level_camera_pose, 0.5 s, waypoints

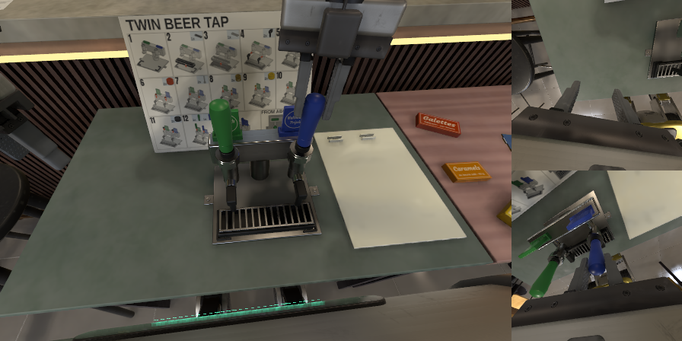R 80 184 236, -3 99 -16, 99 0 -17, 28. L -302 217 179, 0 100 0, 97 0 -24, 59. Base. Head -6 55. Camera 428, 0 82 57, 100 0 0
R520546309497599484599500483028 L425554295500600500597500476059 B500500500 E500500

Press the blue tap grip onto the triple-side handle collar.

R520551309497599483599500483018 L425555295500600500597500476059 E499500
